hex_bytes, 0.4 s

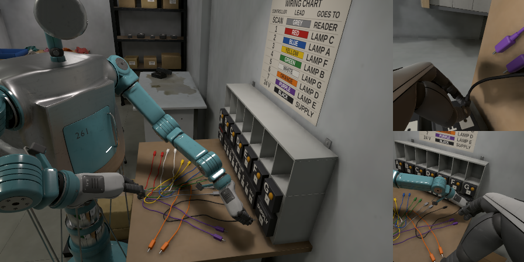R -180 397 430, -6 85 52, 97 -8 24, 96, tips 15 -12 123, 21 106 124, 4 106 125. L 190 626 587, 67 74 9, -14 0 99, 1, tips 15 -36 123, 16 -59 125, 6 -45 63. Base. Camera 692, 1 46 89, 100 -3 0

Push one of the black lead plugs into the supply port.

8008008008008008000008008008008008008008008008007F080785880280B7F2FFF800800800800800800800800800800800800
